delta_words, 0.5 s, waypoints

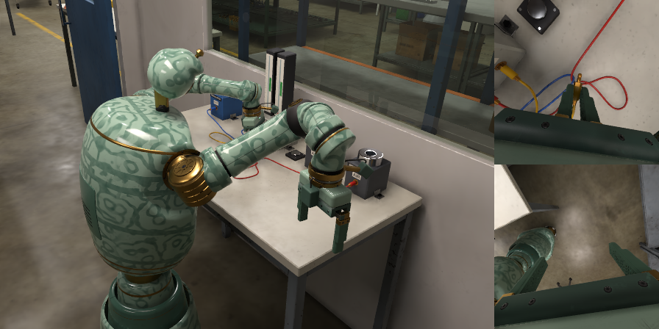R 160 580 770, 0 100 0, 48 0 -88, 110. L 55 794 1593, 17 98 -7, -34 -1 -94, 13. Base. Camera 875, 1 49 87, 100 -2 0

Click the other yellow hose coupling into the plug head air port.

R right 0 tipaway 0 L right 74 near 76 ccw 31 tipright 4 close 13 B501500499
